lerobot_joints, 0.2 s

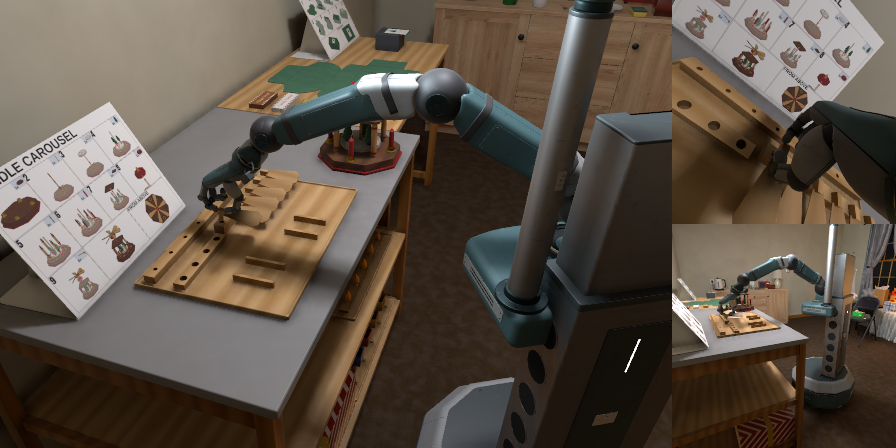R joints -65 53 62 26 5, 365 689 819, -3 6 -100, 49 87 4, 8, tips 18 31 107, 18 62 108, 7 45 64. Torso joints 474. Base. Camera -701 617 1486, 82 -15 -56, -18 -98 -1
{"j1.pos": -64.7, "j2.pos": 52.7, "j3.pos": 61.7, "j4.pos": 26.5, "j5.pos": 5.2, "grip.pos": 8, "thumb_x.pos": 18.1, "thumb_y.pos": 30.7, "thumb_z.pos": 106.5, "index_x.pos": 17.8, "index_y.pos": 62.2, "index_z.pos": 108.3, "middle_x.pos": 6.6, "middle_y.pos": 44.6, "middle_z.pos": 63.6, "t1.pos": 474.3, "forward.pos": 0.0, "left.pos": 0.0, "turn_left.pos": 0.0}

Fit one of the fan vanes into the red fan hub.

{"j1.pos": -64.2, "j2.pos": 50.1, "j3.pos": 62.4, "j4.pos": 28.3, "j5.pos": 5.3, "grip.pos": 0, "thumb_x.pos": 18.5, "thumb_y.pos": 40.5, "thumb_z.pos": 101.3, "index_x.pos": 20.0, "index_y.pos": 50.3, "index_z.pos": 102.3, "middle_x.pos": 6.6, "middle_y.pos": 45.0, "middle_z.pos": 62.8, "t1.pos": 474.3, "forward.pos": 0.0, "left.pos": 0.0, "turn_left.pos": 0.0}
